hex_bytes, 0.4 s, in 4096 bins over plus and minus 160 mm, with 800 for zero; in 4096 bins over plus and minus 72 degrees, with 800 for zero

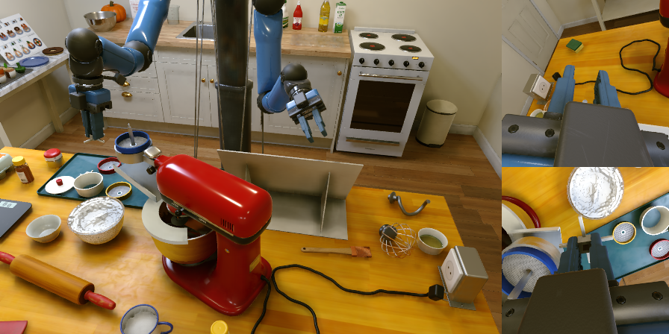R -409 479 790, -10 98 -15, -89 -2 46, 15. L 176 476 788, 20 34 -92, -84 54 2, 27. Base. Camera 837, 0 60 80, 100 -1 0

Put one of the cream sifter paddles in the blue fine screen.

7594334CC80D72D88CFFF800800800800800800B59800800800
